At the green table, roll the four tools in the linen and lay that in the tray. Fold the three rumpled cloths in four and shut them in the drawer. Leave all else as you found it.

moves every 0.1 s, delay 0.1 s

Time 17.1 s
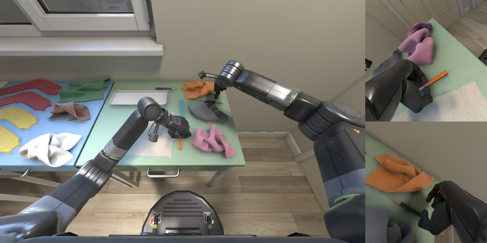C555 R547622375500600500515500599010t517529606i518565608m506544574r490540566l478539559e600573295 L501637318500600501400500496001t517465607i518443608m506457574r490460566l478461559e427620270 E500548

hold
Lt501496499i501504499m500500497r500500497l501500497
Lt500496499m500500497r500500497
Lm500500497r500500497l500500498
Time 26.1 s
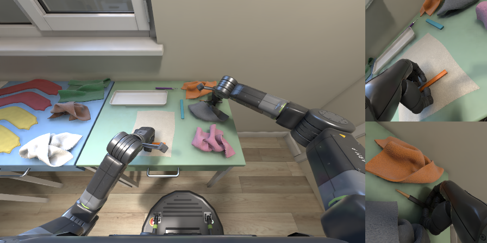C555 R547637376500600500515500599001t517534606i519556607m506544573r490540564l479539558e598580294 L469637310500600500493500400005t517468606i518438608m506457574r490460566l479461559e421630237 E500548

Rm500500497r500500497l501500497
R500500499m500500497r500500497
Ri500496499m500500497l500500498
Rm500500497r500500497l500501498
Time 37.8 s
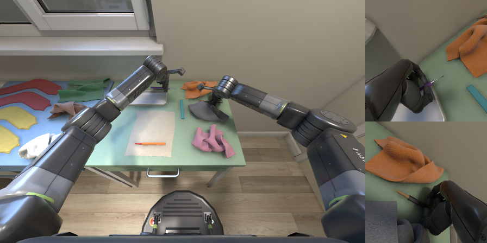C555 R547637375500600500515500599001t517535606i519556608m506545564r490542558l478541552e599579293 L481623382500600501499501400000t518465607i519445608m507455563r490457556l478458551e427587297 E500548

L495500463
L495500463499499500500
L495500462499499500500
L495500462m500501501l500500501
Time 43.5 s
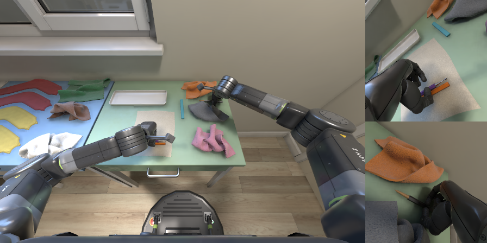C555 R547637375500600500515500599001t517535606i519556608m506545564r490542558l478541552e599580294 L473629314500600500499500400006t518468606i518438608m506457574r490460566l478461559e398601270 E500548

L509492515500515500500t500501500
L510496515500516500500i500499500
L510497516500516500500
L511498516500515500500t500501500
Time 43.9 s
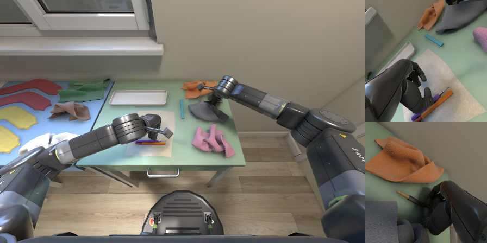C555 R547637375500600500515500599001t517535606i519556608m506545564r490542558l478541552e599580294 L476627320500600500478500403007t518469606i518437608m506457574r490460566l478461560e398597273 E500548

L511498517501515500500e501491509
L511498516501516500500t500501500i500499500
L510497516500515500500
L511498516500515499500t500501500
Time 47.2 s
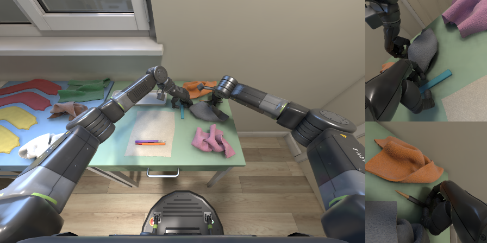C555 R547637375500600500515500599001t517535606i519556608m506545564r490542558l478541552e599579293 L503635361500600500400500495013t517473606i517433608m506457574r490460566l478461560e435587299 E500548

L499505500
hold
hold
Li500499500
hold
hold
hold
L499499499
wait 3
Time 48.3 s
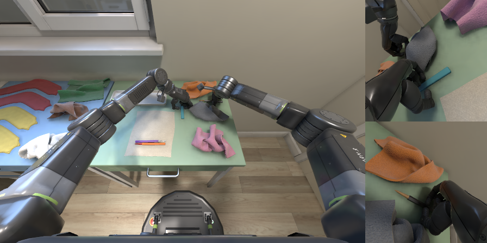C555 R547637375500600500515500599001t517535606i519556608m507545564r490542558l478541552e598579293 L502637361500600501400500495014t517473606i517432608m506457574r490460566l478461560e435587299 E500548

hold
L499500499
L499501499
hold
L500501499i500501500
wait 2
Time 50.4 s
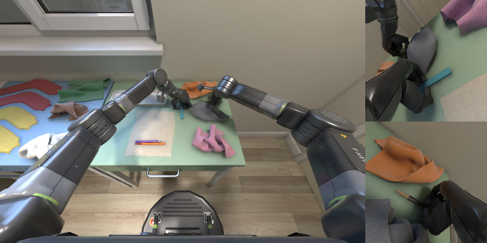C555 R547637375500600500515500599001t517535606i519556608m506545564r490542558l478541552e598579293 L502637362500600500400500495004t518467606i518440608m506457571r490460563l479460557e435587299 E500548

Lm500500497r500500497l500500498
Lm500500497r500500497l500500498
hold
Lm500499497r500499498l500499498
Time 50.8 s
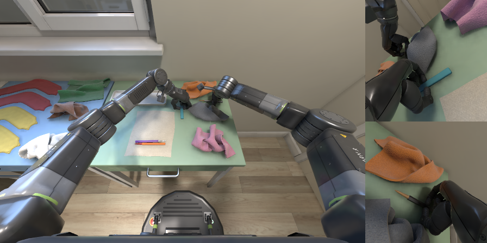C555 R547637375500600500515500599001t517535606i519556608m506545564r490542558l478541552e598579293 L502637362500600500400500495003t518467606i518440608m506457567r490460559l479460554e435587299 E500548

hold
hold
L499496499r499498499l500499499
L499492499
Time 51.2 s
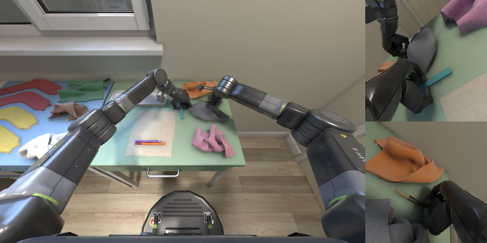C555 R547637375500600500515500599001t517535606i519556608m507545564r490542558l478541552e598579293 L502637361500600500400500495004t518467606i518440608m506456565r490459557l478459552e435587299 E500548

L499489499
L500489499
L500489499
L500489499
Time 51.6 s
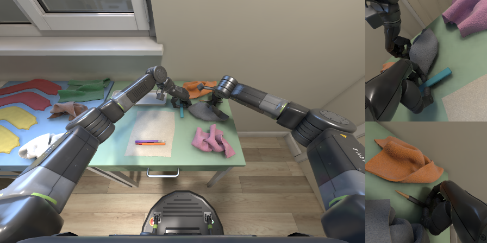C555 R547637375500600500515500599001t517535606i519556608m506545564r490542558l478541552e599579293 L502633361500600500400500495004t518467606i518440608m506456565r490457557l478458552e434586299 E500548

L497490497500497500500
L495492495500494500500
L492493492500490500500
L491493491500488500500
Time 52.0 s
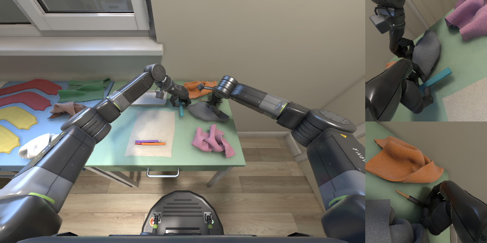C555 R547637375500600500515500599001t517535606i519556608m506545564r490542558l478541552e598579293 L501630360500600501401500487004t518467606i518440608m506456565r490457557l478458552e430586298 E500548

L490492490500486500500
L490492490500486499500
L489493488500486500500
L489495487500487500500
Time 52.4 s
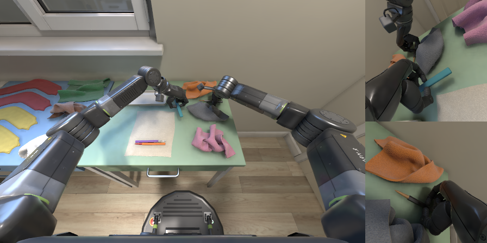C555 R547637375500600500515500599001t517535606i519556608m507545564r490542558l478541552e599579293 L497627356500600501405500468004t518467606i518440608m506456565r490457557l478458552e420588295 E500548

L489497484500486500500
L488498483500486500500
L488498482500486500500
L488499481500486500500e479501488
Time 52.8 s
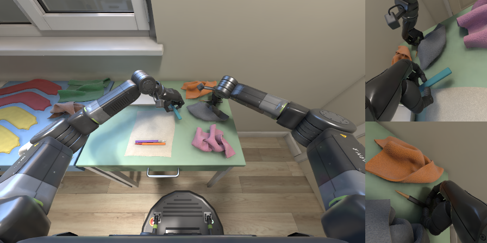C555 R547637375500600500515500599001t517535606i519556608m507545564r490542558l478541552e599579293 L492627350500600501413500450004t518467606i518440608m506456565r490457557l478458552e412589290 E500548

L488499481500486500500
L488500481500486500500
L488500481499487500500
L488499481499487500500
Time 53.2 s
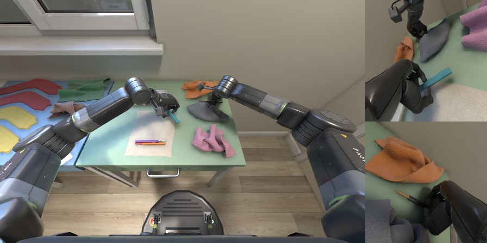C555 R547637375500600500515500599001t517535606i519556608m506545564r490542558l478541552e599579293 L487627342500600501424500435004t518467606i518440608m506456565r490457557l478458552e404590284 E500548

L488499482500486500500
L488499481500486500500
L488500481500486500500
L488499482500486500500
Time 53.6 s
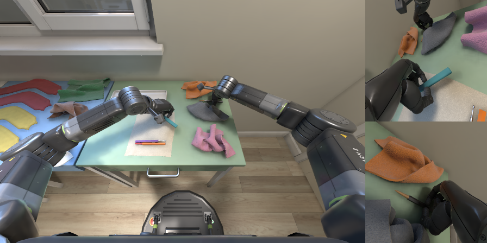C555 R547637375500600500515500599001t517535606i519556608m506545564r490542558l478541552e599579293 L482627335500600501439500421004t518467606i518440608m506456565r490457557l478458552e399592279 E500548

L488499481500486500500
L488499481500486501500
L489500481500487501500
L489500482500487500500
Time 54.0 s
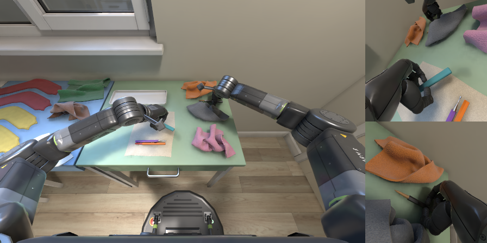C555 R547637375500600500515500599001t517535606i519556608m506545564r490542558l478541552e599579294 L478627328499600501455500411004t518467606i518440608m506456565r490457557l478458552e396594274 E500548

L488499482500487500500
L488499481499486500500
L488499481499486501500
L488500481500486501500
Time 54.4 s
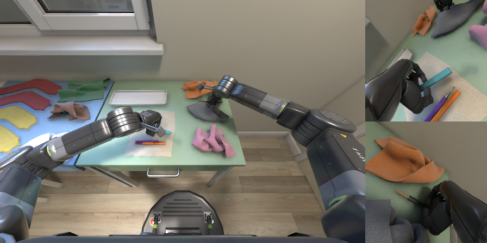C555 R547637375500600500515500599001t517535606i519556608m506545564r490542558l478541552e599579294 L473627320499600500473500404004t518467606i518440608m506456565r490457557l478458552e393595270 E500548

L489501482500486500500
L489503482500486500500
L490507485500488500500
L492511487500490501500
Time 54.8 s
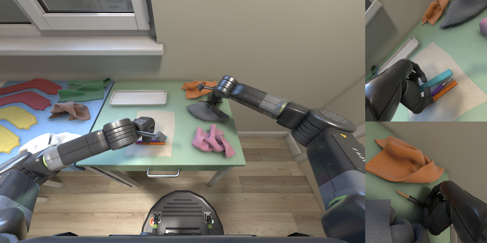C555 R547637375500600500515500599001t517535606i519556608m506545564r490542558l478541552e599579294 L468628314500600501492500400004t518467606i518440608m506456565r490457557l478458552e392598266 E500548

L495512491500493501500e499504494
L497511494500495501500
L498507496500497500500
hold
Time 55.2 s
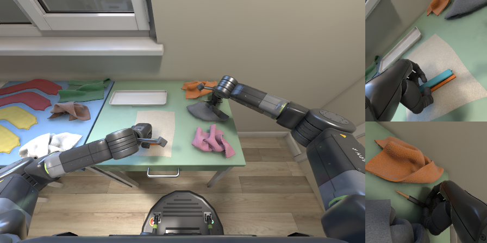C555 R547637375500600500515500599001t517535606i519556608m506545564r490542558l478541552e599580294 L467633311499600500500500400004t518467606i518440608m506456565r490457557l478458552e392600264 E500548

hold
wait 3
L501499500
hold
hold
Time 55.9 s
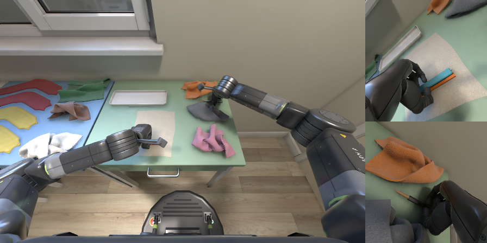C555 R547637375500600500515500599001t517535606i519556608m506545564r490542558l478541552e599580294 L467633311499600500500500400004t518467606i518440608m506456565r490457557l478458552e392600264 E500548

hold
L500500500
hold
L500501499
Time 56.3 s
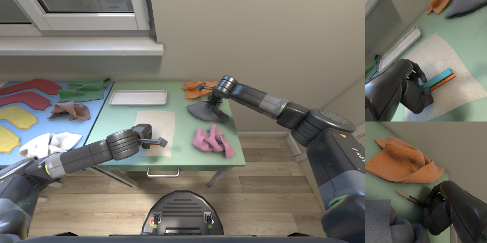C555 R547637375500600500515500599001t517535606i519556608m507545564r490542558l478541552e599580294 L467633312499600500500500400004t518467606i518440608m506456565r490457557l478458552e392600264 E500548

L500501499
L500501499
hold
hold
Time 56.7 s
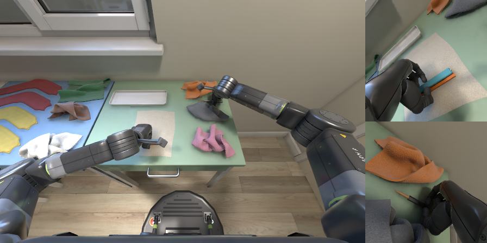C555 R547637375500600500515500599001t517535606i519556608m506545564r490542558l478541552e599580294 L467634312499600501500501400004t518467606i518440608m506456565r490457557l478458552e392600264 E500548

Lt500498499i500503499
Lt500500501i500501500
Lt500501500i500499500
Lt500502500i500498499
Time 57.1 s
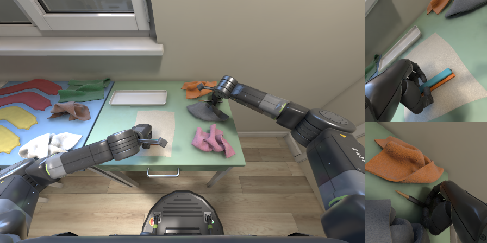C555 R547637375500600500515500599001t517535606i519556608m506545564r490542558l478541552e599580294 L467634312499600500500500400004t518467606i518440609m506456565r490457557l478458552e392600264 E500548

Lt500503501i500497500
Lt500503501
Lt500501500i500497500m500500502r500500502l500500502
Lm500501505r500502503l501502503
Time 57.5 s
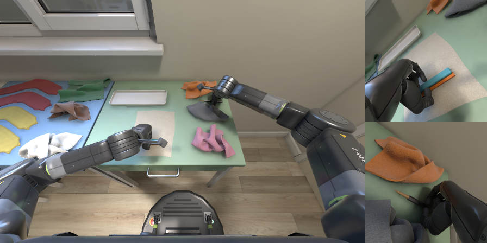C555 R547637375500600500515500599001t517535606i519556608m507545564r490542558l478541552e599580294 L467634311499600500500500400009t518470607i518437609m506456565r490457557l478458552e392600264 E500548

Lm500501507r501503504l500501502
Li499500500m500500506r500501503l501502503
Lm500500504r500500502l501502503
Lr500500502l501501503
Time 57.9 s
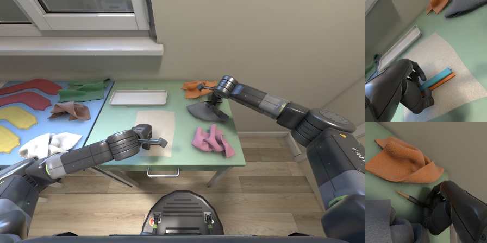C555 R547637375500600500515500599001t517535606i519556608m507545564r490542558l478541552e599580294 L467634311499600500500500400009t518470606i518435608m506457572r490460561l478461556e392600264 E500548

Lm500500502r500500502
Lr500500502l500500502
Lr500500502
L500498499t499501500r500500502
R500495499 L500493499l500499501
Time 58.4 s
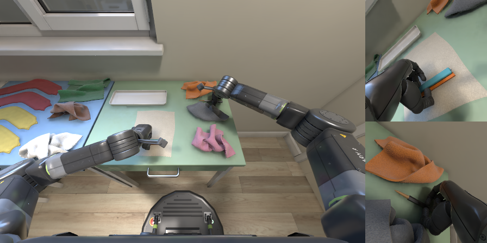C555 R547637375500600500515500599001t517535606i519556608m507545564r490542558l478541552e599580294 L467634311499600500500500400009t518470606i517435608m506457574r490460565l479462559e392600264 E500548

R500492499 L500487500t500502500i500499499r500500501
R500489500 L501481502500501500500
R500489499 L501478504499503499500t500502500i500498499
R500488499 L500480506499506499500t500502500i500498500
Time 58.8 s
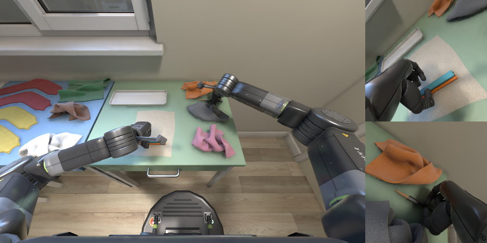C555 R547634375500600500515500599000t517535606i519555608m506545564r490542558l478541552e599578294 L467628312499600500498500400012t518472606i517434607m506457574r490460566l478461560e392598266 E500548

R500488499 L499485509500509500500t500503500i500497500
R499486499500499500500 L498490510500510500500
R498484498500498500500 L498492511500510500500t499503500i499497500
R497479496500497500500 L498493510500510500500t499503500
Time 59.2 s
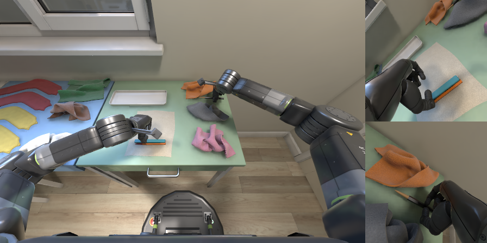C555 R547629375500600500514500599000t517535606i519555608m507545564r490542558l478541552e600576294 L466623316500600499485499401016t517475606i517431607m506457574r490460566l478461560e390594267 E500548

R494476493500496500500 L499493510501510500500t499503500i499497500
R490476489500495500500 L499493510501510499500t500503500
R486481485500495500500 L499494510500510500500t500503500i500497500
R485485485500496500500 L499494509500509500500
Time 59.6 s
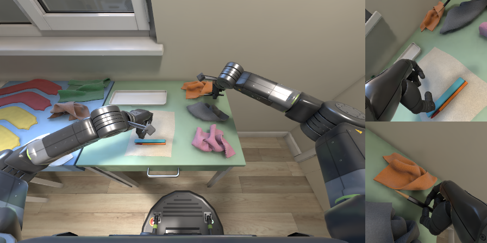C555 R543620371500600500508500600000t517535606i519555608m506545564r490542558l478541552e602572294 L466621321500600500472500404022t517479606i517427607m506457574r490460566l478461560e388590267 E500548

R486489486500496500500 L500494508500507500500i500498500
R489493489 L499496505500505500500
R492495491500498500500 L500497504500504500500
R496497495
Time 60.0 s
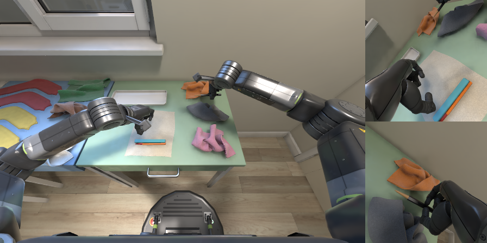C555 R538617367500600501504499600000t517535606i519555608m506545564r490542558l478541552e602571294 L465619323499600500464499407024t517480606i517426608m506457574r490460566l478461560e387589267 E500548

L500498500
R500499499
L500499499
hold
B498503500
B492512500
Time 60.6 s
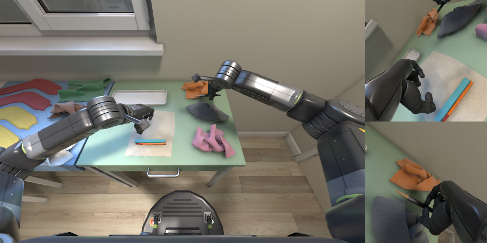C555 R538617366500600500503500600000t517535606i519555608m506545564r490542558l478541552e601571294 L465619324500600500463500407024t517480606i517425608m506457574r490460566l478461560e387589267 E500548

B482525500
B473537500
L495498496501500499500 B467545500
B465549500
